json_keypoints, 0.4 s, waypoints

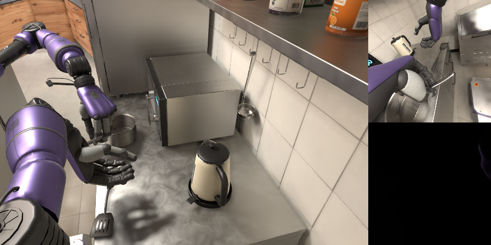R 694 -99 187, 96 -6 -27, -27 -13 -95, 47, tips 26 45 217, 37 118 219, 7 119 219, -22 119 213, -48 123 191. L 549 225 91, -15 -10 -98, -59 81 1, 15, tips 27 -62 217, 41 -104 218, 11 -102 219, -17 -71 101, -38 -71 91. Camera 728 -747 829, 20 78 -59, 97 -25 0
{"right": {"points": [578.4, -91.7, 218.5, 702.9, -95.0, 218.7, 684.7, -103.5, 154.6], "thumb": [26.3, 45.3, 217.4], "index": [36.7, 118.5, 218.9], "middle": [7.0, 118.8, 219.0], "ring": [-21.6, 119.4, 212.6], "little": [-48.2, 123.4, 191.3]}, "left": {"points": [567.2, 236.7, 209.4, 538.9, 239.0, 91.6, 559.3, 211.1, 91.2], "thumb": [27.5, -62.4, 216.9], "index": [40.8, -104.0, 218.4], "middle": [10.6, -102.3, 218.5], "ring": [-17.4, -71.5, 101.0], "little": [-37.7, -71.5, 91.3]}}

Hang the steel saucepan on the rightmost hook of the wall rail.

{"right": {"points": [578.2, -91.8, 218.7, 702.8, -95.0, 218.8, 684.5, -103.4, 154.8], "thumb": [26.5, 45.1, 217.4], "index": [36.7, 118.4, 218.9], "middle": [7.0, 119.1, 218.9], "little": [-48.2, 123.5, 191.3]}, "left": {"points": [580.9, 209.6, 209.9, 559.7, 200.2, 91.7, 575.4, 186.9, 91.7], "thumb": [27.5, -85.3, 208.9], "index": [39.5, -95.2, 215.7], "middle": [10.1, -91.8, 214.1], "ring": [-18.4, -75.1, 98.0], "little": [-37.7, -73.5, 89.3]}}
